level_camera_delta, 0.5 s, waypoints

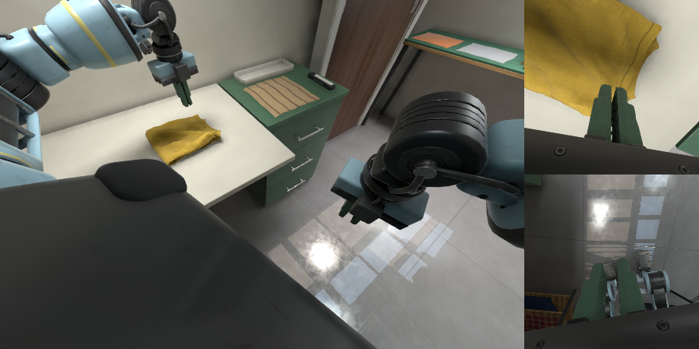R 176 326 146, 4 100 7, 79 1 -61, 14. L -238 301 515, 0 100 0, 65 0 76, 4. Base. Head 38 53. Camera 427, 0 80 60, 100 0 0

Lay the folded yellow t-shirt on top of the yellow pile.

R500500500500500500500 L500500500500500500504 B481509493
